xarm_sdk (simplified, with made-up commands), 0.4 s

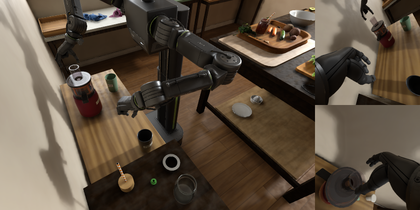R 499 -74 378, 0 0 -100, 99 -11 0, 73, tips 13 -3 105, 20 82 105, 5 82 105, -8 34 56, -18 33 50. L 373 399 369, 8 -11 -99, -56 81 -14, 21, tips 12 -16 104, 17 -61 105, 4 -38 98, -8 -34 55, -18 -33 50. Base. Camera 501 835 887, -35 -58 -73, -86 51 0
right.set_servo_cartesian([499.2, -73.6, 378.1, 179.8, 0.2, 83.7])
right.set_gripper_position(765)
right.move_thumb(12.8, -3.4, 104.5)
right.move_index(20.0, 81.7, 105.1)
right.move_middle(5.1, 81.9, 105.2)
right.move_ring(-8.3, 34.0, 55.7)
right.move_little(-17.8, 32.8, 49.8)
left.set_servo_cartesian([373.3, 398.5, 369.2, -172.0, -0.1, -145.3])
left.set_gripper_position(216)
left.move_thumb(11.5, -16.1, 104.4)
left.move_index(17.3, -60.8, 105.3)
left.move_middle(4.1, -37.6, 97.5)
left.move_ring(-8.4, -33.7, 55.5)
left.move_little(-18.1, -33.2, 49.9)
base.move(0.0, 0.0, 0.0)

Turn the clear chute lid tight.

right.set_servo_cartesian([490.4, -71.4, 375.0, 179.7, 0.0, 104.4])
right.set_gripper_position(764)
right.move_thumb(12.9, -3.2, 104.6)
right.move_index(19.9, 82.0, 104.8)
right.move_middle(5.1, 82.1, 105.2)
right.move_ring(-8.4, 34.0, 55.9)
right.move_little(-17.4, 33.0, 50.1)
left.set_servo_cartesian([373.1, 399.2, 369.2, -172.0, 0.0, -145.2])
left.set_gripper_position(214)
left.move_thumb(11.7, -16.3, 104.4)
left.move_index(17.2, -60.7, 105.2)
left.move_middle(4.2, -37.3, 97.3)
left.move_ring(-8.4, -33.7, 54.7)
left.move_little(-18.0, -33.3, 49.9)
